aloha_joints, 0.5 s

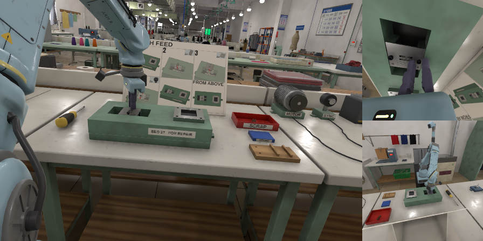R joints -17 42 -30 89 7 65 27, 624 -16 77, 0 0 -100, 91 42 0, 15. Torso joints 436. Base. Camera -56 -173 298, 93 -1 -36, 3 -100 8
[-0.299, 0.738, -0.527, 1.554, 0.120, 1.131, 0.465, 0.20, 0.436, 0.000, 0.000, 0.000]

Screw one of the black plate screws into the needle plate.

[-0.114, 0.672, -0.211, 1.590, -0.105, 1.042, -0.488, 0.20, 0.436, 0.000, 0.000, 0.000]
